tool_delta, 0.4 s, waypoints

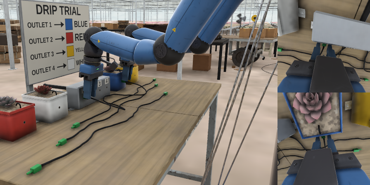R -58 281 1362, -13 99 5, 40 0 92, 25. L -190 285 1059, -12 99 5, 40 0 92, 25. Base. Camera 1144, 0 25 97, 100 -1 0

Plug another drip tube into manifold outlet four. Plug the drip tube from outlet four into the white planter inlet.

R479522461498500515500 L478484460503500483500 B501500500
